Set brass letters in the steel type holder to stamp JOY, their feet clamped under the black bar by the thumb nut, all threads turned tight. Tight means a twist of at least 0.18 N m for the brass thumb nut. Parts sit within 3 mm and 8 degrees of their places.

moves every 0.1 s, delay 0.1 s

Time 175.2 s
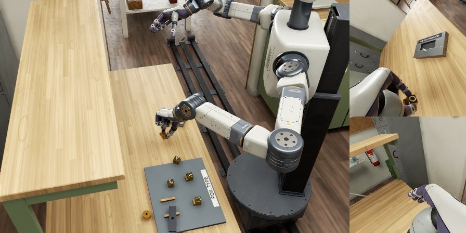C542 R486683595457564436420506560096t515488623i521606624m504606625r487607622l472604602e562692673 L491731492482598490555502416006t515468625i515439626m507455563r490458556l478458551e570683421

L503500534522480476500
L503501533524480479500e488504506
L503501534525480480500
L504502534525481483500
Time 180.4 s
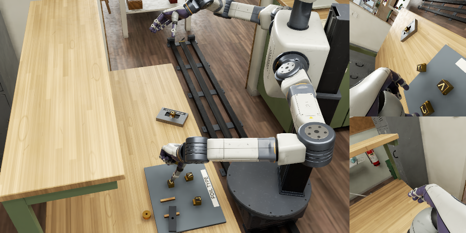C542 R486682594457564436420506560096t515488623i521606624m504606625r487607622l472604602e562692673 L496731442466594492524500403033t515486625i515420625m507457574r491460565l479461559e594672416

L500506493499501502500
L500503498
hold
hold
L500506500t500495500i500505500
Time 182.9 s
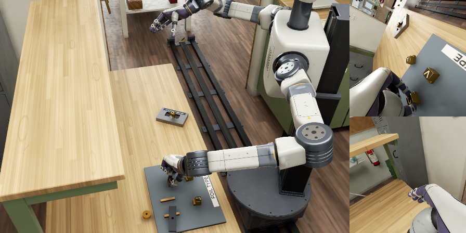C542 R486683594457564436420506560096t515488623i521606624m504606625r487607622l472604602e562692673 L496739439463593492522500402006t515468624i515439626m507457569r490460561l479460555e594672416

L500484500
L500489500m500500497r500499497l500499498
hold
hold
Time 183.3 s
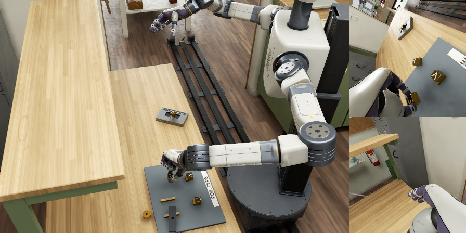C542 R486682594457564436420506560096t515488623i521606624m504606625r487607622l472604602e562692673 L496732439463593491522500402006t515469625i515439626m507457566r490459558l479459553e595671416

Lm500499498r500499499l500499499
L500500503500499500500
L500497515501493500500
L499493527501485500500m500499499r499498499l500500499
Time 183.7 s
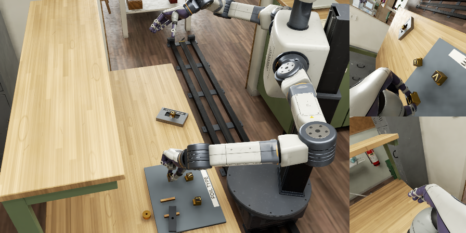C542 R486683594457564436420506560096t515488623i521606624m504606625r487607622l472604602e562692673 L496732442464593490526500404006t515469625i515439626m507456563r490458556l478458552e596671416

L498494533501481500500
L498497533501479500500
L498499533501478501500
L498499531502479501500
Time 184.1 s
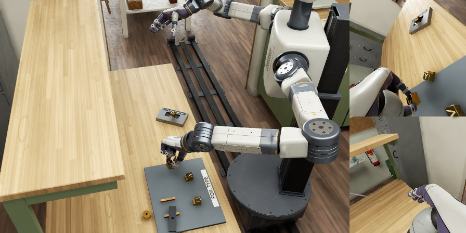C542 R486683594457564436420506560096t515488623i521606624m504606625r487607622l472604602e562692673 L495731455468593480554501416007t515469625i515439626m507455563r490457556l478458551e596668416

L498499529502479501500
L498500528501478501500
L498500528501477502500
L497500531501473502500
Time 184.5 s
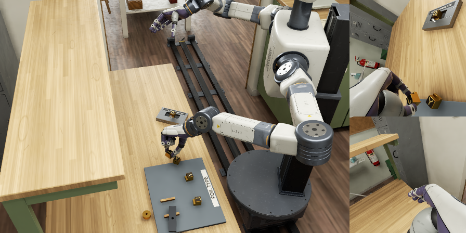C542 R486682594457564436420506560096t515488623i521606624m504606625r487607622l472604602e562692673 L495731466474593474575503434007t515469625i515439626m507455563r490457556l478458551e592670416

L496499535501468502500
L495499538501464503500e440548519
L494499540501462503500
L494499541500461503500
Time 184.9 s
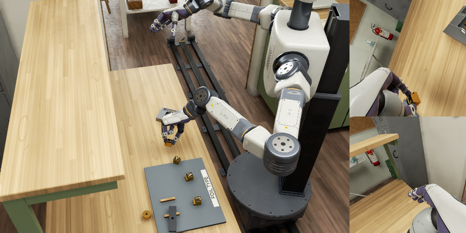C542 R486682594457564436420506560096t515488623i521606624m504606625r487607622l472604602e562692673 L494731481485593466597507476007t515469625i515439626m507455563r490457556l478458551e575686420

L496500540499462502500
L498500533499470501500e442517552
L499500524499481500500e459479531
L499499516499486500500e468454518
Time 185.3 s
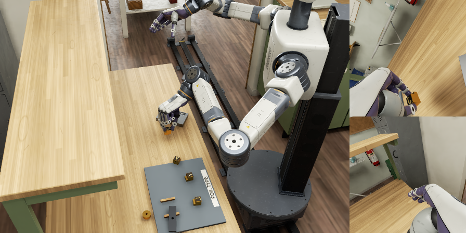C542 R486683595457564436420506560096t515488623i521606624m504606625r487607622l472604602e562692673 L493731497500593463596511526007t515469625i515439626m507455563r490457556l478458551e542698443

L499499512499487500500e473451518
L499500512499487500500e477457520
L499500514499487500500e478462525
Re500499500 L498500525499479500500e471454545
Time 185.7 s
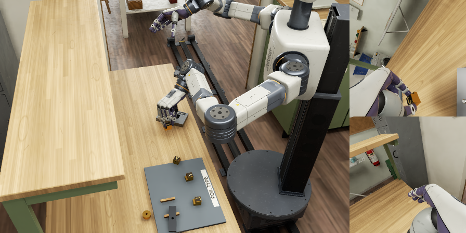C542 R486683594457564436420506560096t515488623i521606624m504606625r487607622l472604602e562692673 L492731503507592462589512544007t515469625i515439626m507455563r490457556l478458551e531679452

L496500537499469501500e467449567
L494499545498464502500e471455581
L495500548498464502500e480472580
L497503545499469502500e488486570
